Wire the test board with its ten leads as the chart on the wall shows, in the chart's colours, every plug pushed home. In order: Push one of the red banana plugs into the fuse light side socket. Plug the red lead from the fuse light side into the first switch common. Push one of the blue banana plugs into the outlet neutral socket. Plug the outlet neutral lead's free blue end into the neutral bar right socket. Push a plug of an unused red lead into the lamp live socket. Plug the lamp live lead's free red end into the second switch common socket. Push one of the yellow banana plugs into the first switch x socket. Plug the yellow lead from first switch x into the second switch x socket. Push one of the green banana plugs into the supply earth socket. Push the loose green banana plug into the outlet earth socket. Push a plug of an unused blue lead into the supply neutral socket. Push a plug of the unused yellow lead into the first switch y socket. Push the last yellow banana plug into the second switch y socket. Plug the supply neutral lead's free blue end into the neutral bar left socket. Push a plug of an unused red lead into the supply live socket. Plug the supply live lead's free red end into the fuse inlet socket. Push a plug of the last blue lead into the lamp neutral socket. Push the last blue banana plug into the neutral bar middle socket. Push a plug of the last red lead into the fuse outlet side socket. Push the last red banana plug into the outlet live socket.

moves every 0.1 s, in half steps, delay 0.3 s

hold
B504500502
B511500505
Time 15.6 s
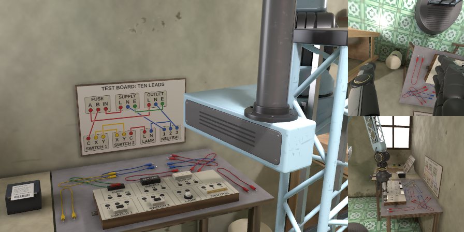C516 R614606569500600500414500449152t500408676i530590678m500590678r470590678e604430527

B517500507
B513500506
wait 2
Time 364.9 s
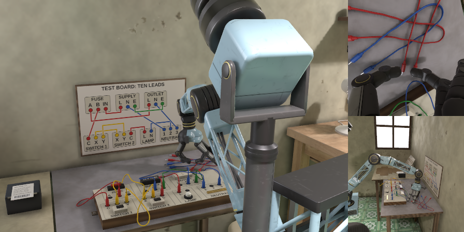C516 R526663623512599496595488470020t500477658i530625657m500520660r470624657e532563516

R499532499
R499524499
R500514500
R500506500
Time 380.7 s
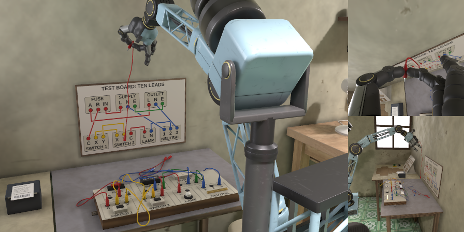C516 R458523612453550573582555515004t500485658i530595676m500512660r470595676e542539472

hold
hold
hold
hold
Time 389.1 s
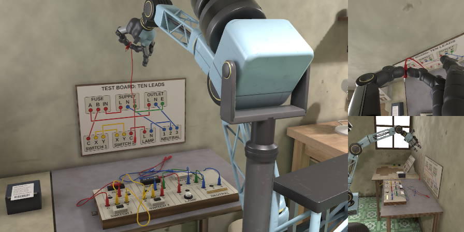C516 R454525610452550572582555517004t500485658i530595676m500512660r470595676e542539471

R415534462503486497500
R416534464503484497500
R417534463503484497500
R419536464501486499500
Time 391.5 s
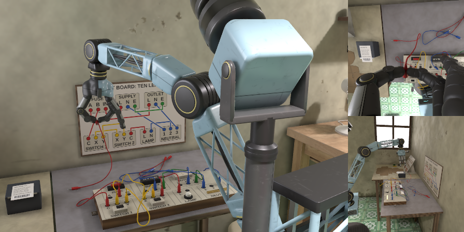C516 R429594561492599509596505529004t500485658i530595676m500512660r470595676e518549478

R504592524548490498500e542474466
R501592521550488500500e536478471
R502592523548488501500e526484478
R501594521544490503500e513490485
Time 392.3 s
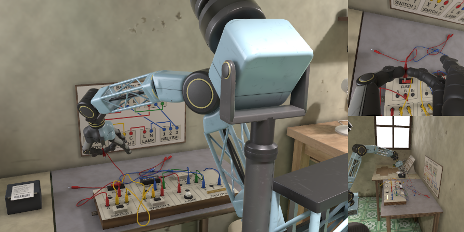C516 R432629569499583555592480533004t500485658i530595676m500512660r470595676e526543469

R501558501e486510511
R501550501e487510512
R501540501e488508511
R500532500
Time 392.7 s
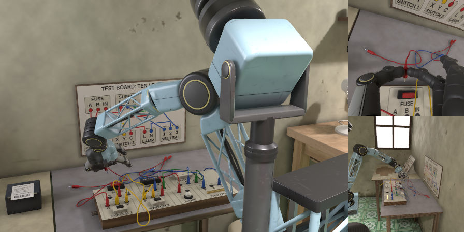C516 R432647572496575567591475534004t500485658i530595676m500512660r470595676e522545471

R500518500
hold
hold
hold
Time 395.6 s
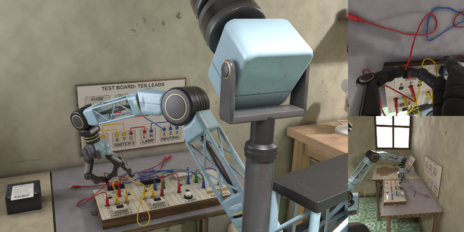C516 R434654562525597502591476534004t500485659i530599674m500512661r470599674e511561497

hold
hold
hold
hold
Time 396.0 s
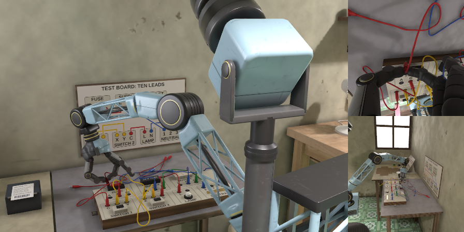C516 R434654562529595490591476534004t500485659i530599674m500512661r470599674e507567503

hold
R500498500t500506497i500503499m500492496r500503499
R500496500t500510494i500505498m500485491r500504498
R500492503t500515490i500502499m500478485r500502499
R500486503i500497501m500476484r500497501
R498472504t500516490i500495502r500495503
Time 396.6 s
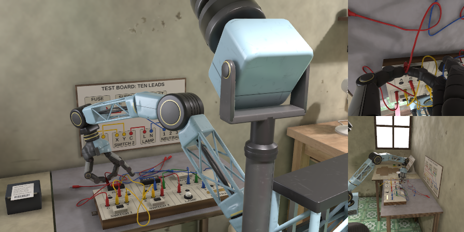C516 R434654562529595490591476534004t500485659i530601673m500512661r470601673e507567503

R498456504i500495502r500495503
R501436504i500496502r500496502e508494500
R507424502500502500500e516490496
R526428495501508504500
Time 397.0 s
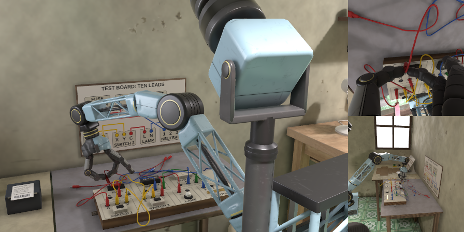C516 R434650562529595490591476534004t500485659i530598674m500512661r470599674e507567503

R546442487503514509500
R570460481504522513500
R581478478504528516500
R590492475505534517500
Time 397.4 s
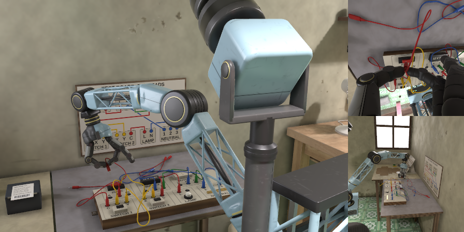C516 R438636561526596490593478529004t500485659i530595676m500512661r470595676e513561500

R593496475507536519500
R591498474509536519500
R590502475511534517500
R583512477510528513500
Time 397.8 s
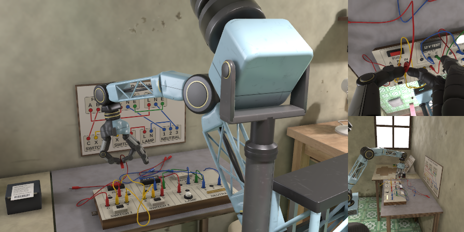C516 R453633557514598490599487510004t500485659i530595676m500512661r470595676e527550491

R573522481507522510500
R550534486504514504500
R527540494503508503500
R509544497
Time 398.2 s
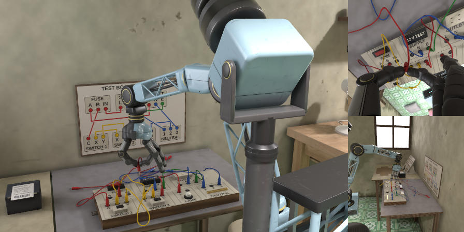C516 R470635552501600495599498488004t500485659i530595676m500512661r470595676e544540475

R503544500
R500538500
R500530500
R500516500
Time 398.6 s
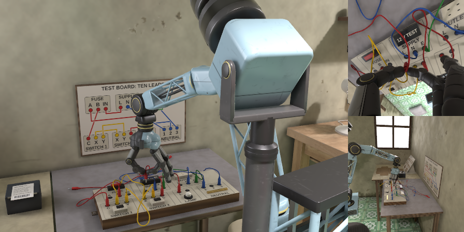C516 R475643551499600497599501483004t500485659i530595676m500512661r470595676e548538471

hold
hold
hold
R496506501504500502500
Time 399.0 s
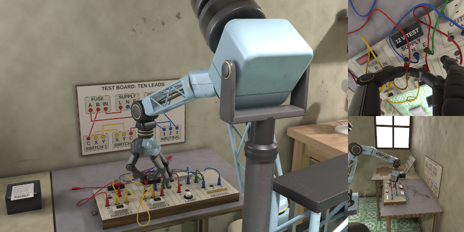C516 R475648551499600497599501483004t500485659i530595676m500512661r470595676e547538473

R493512504511500503500
R491514503511500503500
R496514501
R499514501503500503500
R500514500501500501500
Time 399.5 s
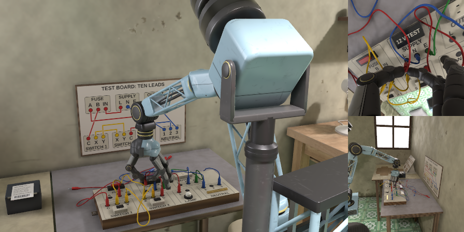C516 R474650551498600501599502483004t500485659i530595676m500512661r470595676e547538471

hold
R500506500
hold
hold
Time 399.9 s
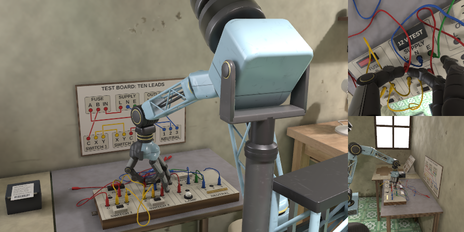C516 R473652552496600503599504483004t500485659i530595676m500512661r470595676e547538471

R504504502
R507502502
R514500503
R520500503
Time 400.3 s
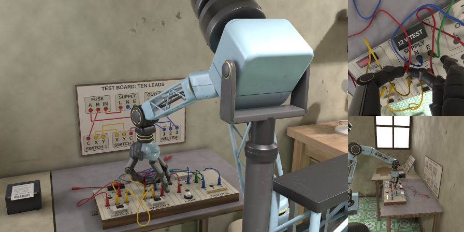C516 R473652552497600504599504483004t500485659i530595676m500512661r470595676e547538471

R523500503
R520500503
R511496503
R503490500
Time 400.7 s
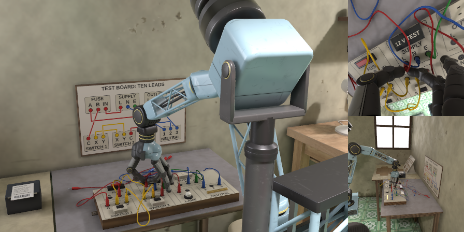C516 R476652552497600503599504483004t500485659i530595676m500512661r470595676e548538470

R493490496
R489494491
R486498491
R486500491
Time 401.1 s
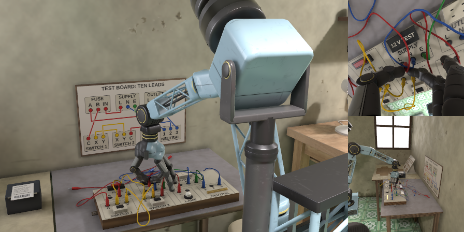C516 R478651553497600503599504483004t500485659i530595676m500512661r470595676e549537470

R490500493
hold
hold
hold
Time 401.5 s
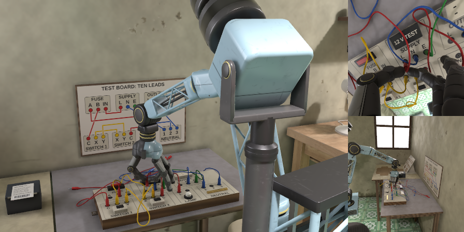C516 R476650551497600503599504483004t500485659i530595676m500512661r470595676e549537469

R499502501500500494500
R499504501500500489500
R499506501500500489500
R500508500
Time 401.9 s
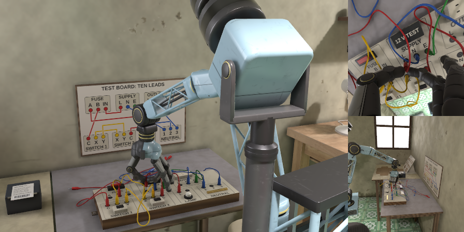C516 R475650550497600503599504483004t500485659i530595676m500512661r470595676e549537469

R500508500
R500510500
R500508500
R500508500
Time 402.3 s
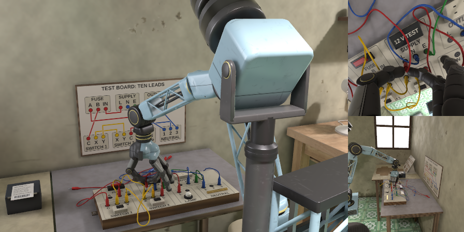C516 R475651551503600503599498483004t500485659i530595676m500512661r470595676e546538471

hold
hold
hold
R501506499
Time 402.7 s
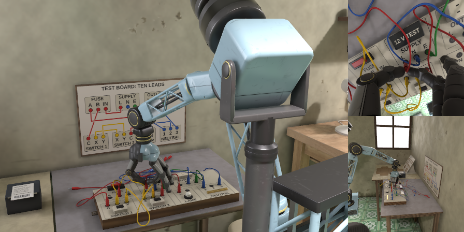C516 R475653551503600503599498483004t500485659i530595676m500512661r470595676e546538472

R501510499
R500514500
R500516500
R500514500
R501516499
R501518501
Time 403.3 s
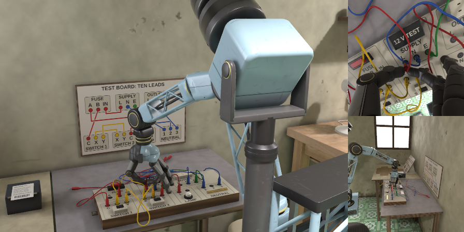C516 R475654551503600503599498483004t500485659i530595676m500513661r470595676e545538472

R501520501
hold
R501512499
hold
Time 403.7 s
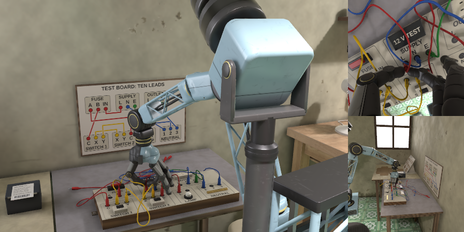C516 R475655551503600504599498483004t500485659i530595676m500513661r470595676e545539473

hold
R500504500
R501500499m500475484
R500498500t500510492i500507497m500482488r500507497
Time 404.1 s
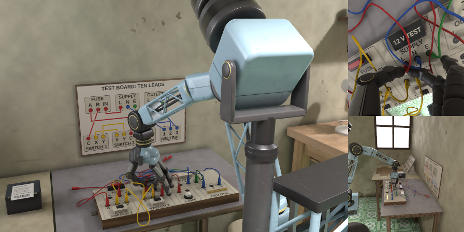C516 R475656551503600504599498483004t500485659i530595676m500513661r470595676e545539472

Rt500500497i500520489m500496495r500520489
Rt500493500m500507499r500518490
Rt500492500i500518488m500509499r500516489
Rt500492500i500513490m500510501r500512491
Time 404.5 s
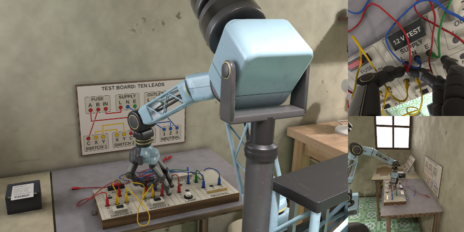C516 R475656551503600503599498483004t500485659i530597675m500512661r470597675e545539472

Rt500496500i500509492m500507501r500510492
hold
Ri500502498
Ri500505496m500501500
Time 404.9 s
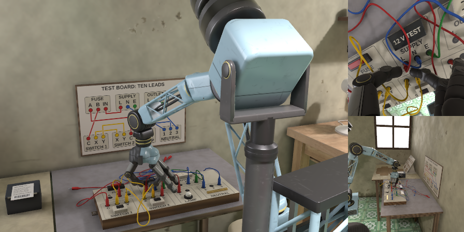C516 R475655551503600503599498483018t500478658i530620661m500520660r470619662e545539472

hold
Rt500501500i500502498m500499500
hold
hold
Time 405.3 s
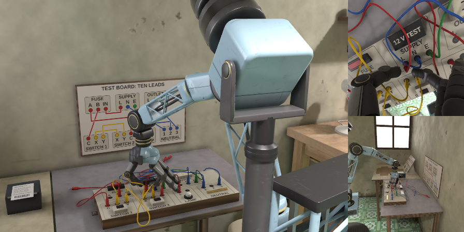C516 R475655551503600503599498483023t500477658i530622659m500523660r470625657e545539472

R501496499t500495500m500504500
R500490494t500491500m500509500
R500482492t500488500m500514499
R497476489t500488503i500501499m500516502
R498470486t500488508i500502498m500518508
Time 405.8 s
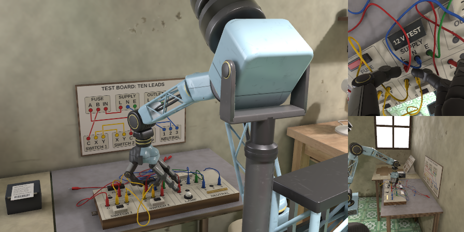C516 R475655551503600503599498483023t500477658i530624657m500523660r470625657e545539472

R498468483t500491508i500503497m500516510
R498466480i500505496m500511508
R498460480t500501500m500496498
R492454483499498496500t500509492i500506495m500485491
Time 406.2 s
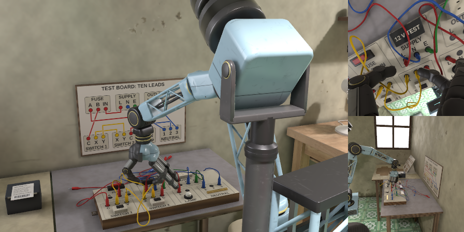C516 R474651548502600503599499484059t500461663i530620661m500544666r470625657e547537469

R483452491500494494500t500513491m500481491
R459456506500478494500m500484494
R433466522499462496500t500505497m500488498
R411484537499444496500m500494499
